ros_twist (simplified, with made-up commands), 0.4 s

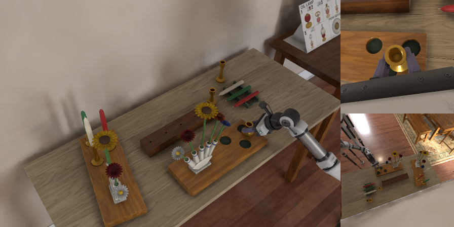R 633 381 95, 68 20 -71, 29 -96 0, 33. Base. Camera 56 1245 1202, 56 -42 -72, -60 -80 -1

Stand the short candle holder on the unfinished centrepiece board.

twist: {linear: {x: 0.090, y: -0.049, z: -0.044}, angular: {x: 0.00, y: -0.03, z: 0.00}}
gripper: {position: 0.000}
cmd_vel: {linear: {x: 0.000, y: 0.000}, angular: {z: 0.000}}
